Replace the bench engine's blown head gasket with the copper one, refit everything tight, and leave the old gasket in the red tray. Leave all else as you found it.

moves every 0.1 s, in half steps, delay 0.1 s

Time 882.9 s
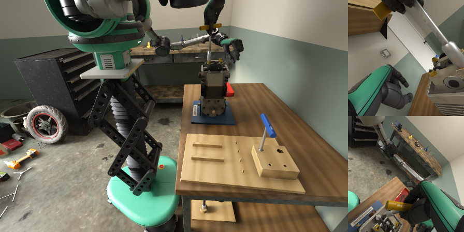C531 R541518465499600502487498599000t514532625i520541616m504550617r488544612l467615594e511485366 L577551465526580446470560574006t515468624i515438625m506456574r490460566l478461560e481541532

Rt506527490r501490492
Ri500496499m500485490r501486490
Rt507527490i500495499m500485488r501486490
R502498498500506498500
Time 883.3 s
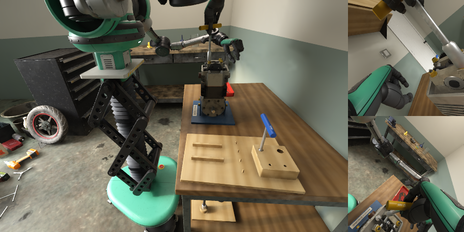C531 R541518465499600502493498600000t514534624i520543616m506552619r489547613l467615594e510484365 L577551465526580446470560574006t515468624i515438625m506456574r490460566l478461560e481541532

R504502504498514500500i500499499m501488493r500493497
R507506507496522502500m501486491r501490496
R507506505496534502500m501486490r502488495
R506506501498544500500m500485489r503488493
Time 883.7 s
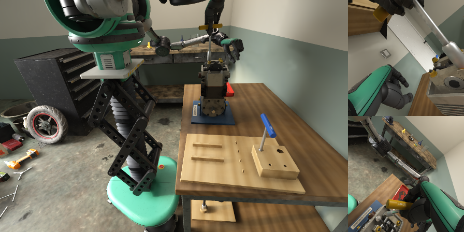C531 R541518466498600500498500600000t516534625i520543617m504551618r488546613l467615594e511483366 L577551465526580446470560574006t515468624i515438625m506456574r490460566l478461560e481541533

R504504500500550500500i500498499m499485488r502486490e492470479
R504504500500550500500t504528489i500497498m499485488r501486488
R504504498500544500500
R502504498500534500500
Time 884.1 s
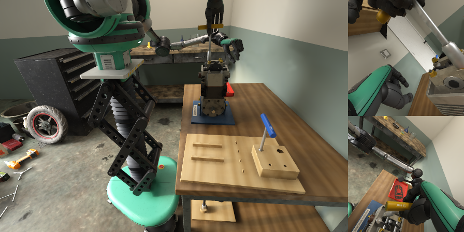C531 R542519466497600500526501597000t516533625i520542616m506551618r489545612l467615594e509478364 L577551465526580446470560574006t515468624i515438625m506456574r490460566l478461560e481541533

hold
R502502498500512498500i500501501m500487492r500494498
Rt506529489r500491497
Rm501486491r501488495
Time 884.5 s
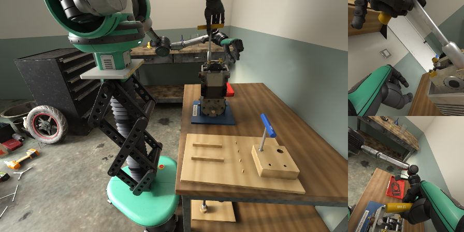C531 R542519467496600500537501593000t515532625i521541616m505550618r490546612l467615594e509477363 L577551465526580446470560574006t515468624i515438625m506456574r490460566l478461560e481541533

Ri499501501m502486490r500487492
R504504498500512500500t508528489i499500500m503486488r502486489
R506506497502522502500m502485488r503486489
R508506497502532500500
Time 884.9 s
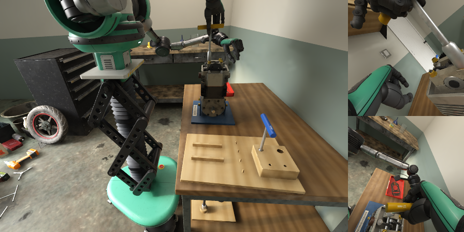C531 R542519467496600500540501592000t515533624i520542617m503549617r489546612l467615594e509476363 L577551465526580446470560574006t515468624i515438625m506456574r490460566l478461560e481541533

R508506497500536500500
R506504495500530500500e496478500
R506504495500520500500
hold
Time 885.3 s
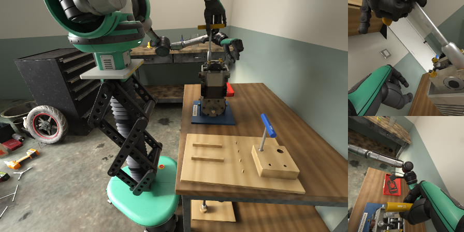C531 R542519467496600501553501585000t515532624i520542616m504549617r488544611l467615594e509474363 L576551465526580446470560574006t515468624i515438625m506456574r490460566l478461560e481541533

hold
hold
Rt502488500i498517507m499514504r497516509
Rt505467500i498515506m500512503r498516508
Rt513463501i497518507m500515507r499518508
